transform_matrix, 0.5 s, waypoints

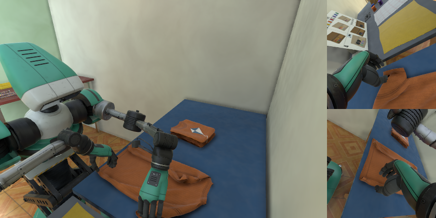R 384 26 62, 0 -2 -100, 26 97 -2, 37, tips 15 21 125, 21 73 125, 4 73 125, -12 74 122, -28 75 109. L 668 -40 73, 0 1 -100, -15 99 1, 32, tips 15 -24 124, 21 -71 125, 4 -71 125, -12 -72 121, -28 -73 109. Base. Camera 883 -334 585, -45 79 -41, 87 49 1
right matrix: -0.965 0.261 -0.002 0.384 0.261 0.965 -0.023 0.026 -0.004 -0.023 -1.000 0.062; gripper: 0.037; thumb: 0.015 0.021 0.125; index: 0.021 0.073 0.125; middle: 0.004 0.073 0.125; ring: -0.012 0.074 0.122; little: -0.028 0.075 0.109
left matrix: -0.989 -0.150 0.003 0.668 -0.150 0.989 0.008 -0.040 -0.004 0.007 -1.000 0.073; gripper: 0.032; thumb: 0.015 -0.024 0.124; index: 0.021 -0.071 0.125; middle: 0.004 -0.071 0.125; ring: -0.012 -0.072 0.121; little: -0.028 -0.073 0.109
base: 0.000 0.000 0.000

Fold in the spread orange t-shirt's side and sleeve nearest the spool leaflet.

right matrix: -0.970 0.242 0.003 0.375 0.242 0.970 0.005 0.023 -0.001 0.005 -1.000 0.042; thumb: 0.015 0.020 0.124; ring: -0.013 0.073 0.122; little: -0.028 0.075 0.110
left matrix: -0.994 -0.106 0.003 0.669 -0.106 0.994 0.007 -0.044 -0.004 0.007 -1.000 0.049; gripper: 0.033; thumb: 0.015 -0.023 0.124
